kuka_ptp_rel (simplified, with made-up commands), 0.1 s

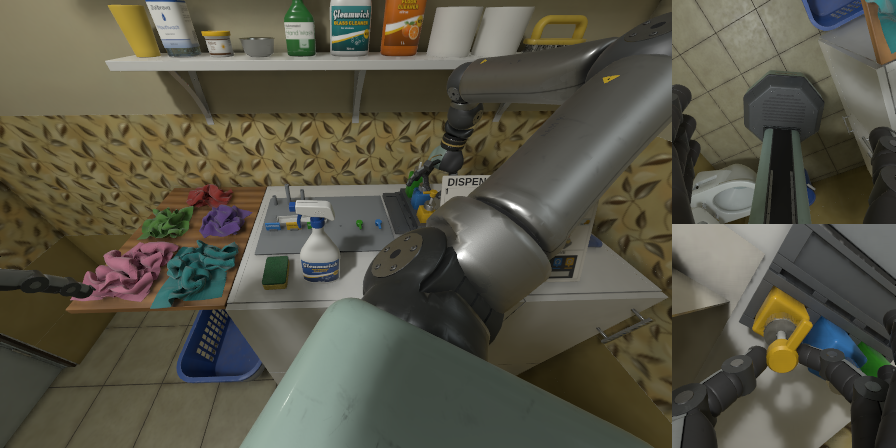R joints 41 134 -68 92 -69 32 81, 115 -746 1004, 3 -1 -100, 93 -35 3, 18, tips 0 -20 144, 23 78 145, 0 16 146, -23 81 144. L joints 143 10 -117 96 -69 50 -98, 484 29 1132, 0 0 -100, 0 -100 0, 126, tips 0 76 145, 23 -74 147, 0 -74 147, -23 -74 147. Torso joints 675. Base. Head -61 42. Camera 93 -76 1408, 36 -64 -68, -87 -49 0

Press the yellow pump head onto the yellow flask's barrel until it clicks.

R: PTP_REL {A1 0.13, A2 -0.17, A3 -0.28, A4 -0.08, A5 0.17, A6 -0.15, A7 -0.02}
R: GRIP(3.2)
